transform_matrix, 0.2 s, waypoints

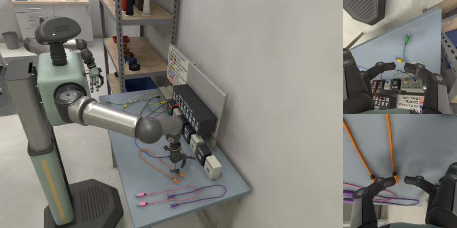R 548 -357 26, 19 -17 -97, 88 47 9, 16, tips 0 -18 129, 23 101 130, 0 16 131, -23 103 129. L 270 444 150, 28 -27 -92, 52 85 -9, 16, tips 0 18 129, 23 -101 131, 0 -16 130, -23 -103 129. Base. Camera 99 -1102 1020, 36 73 -59, 92 -39 8
right matrix: -0.440 0.877 0.192 0.548 0.865 0.472 -0.171 -0.357 -0.240 0.090 -0.966 0.026; gripper: 0.016; thumb: 0.000 -0.018 0.129; index: 0.023 0.101 0.130; middle: 0.000 0.016 0.131; ring: -0.023 0.103 0.129
left matrix: -0.805 0.523 0.279 0.270 0.458 0.848 -0.267 0.444 -0.376 -0.087 -0.922 0.150; gripper: 0.016; thumb: 0.000 0.018 0.129; index: 0.023 -0.101 0.131; middle: 0.000 -0.016 0.130; ring: -0.023 -0.103 0.129
base: 0.000 0.000 0.000

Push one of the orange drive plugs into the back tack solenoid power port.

right matrix: -0.445 0.876 0.187 0.545 0.863 0.475 -0.172 -0.359 -0.239 0.085 -0.967 0.021; index: 0.023 0.104 0.128; middle: 0.000 0.016 0.130
left matrix: -0.805 0.523 0.280 0.270 0.459 0.848 -0.266 0.444 -0.377 -0.086 -0.922 0.149; thumb: 0.000 0.017 0.129; index: 0.023 -0.103 0.129; middle: 0.000 -0.017 0.130; ring: -0.023 -0.104 0.129
